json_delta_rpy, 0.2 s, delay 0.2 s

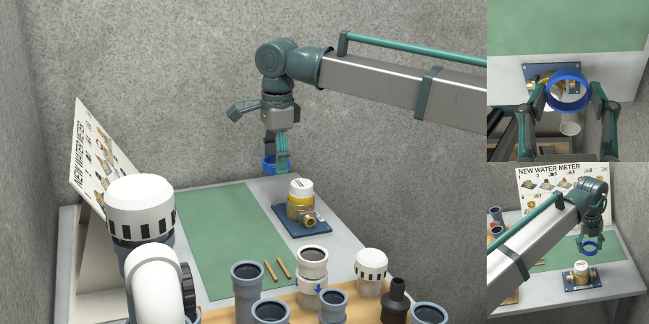R 579 -590 128, 0 0 -100, 1 -100 0, 58. Camera 924 369 594, -25 -87 -42, -96 28 -1

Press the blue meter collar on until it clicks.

{"arm": {"position": {"x": -7.5, "y": 6.5, "z": -5.8}, "grip": 0.50}}
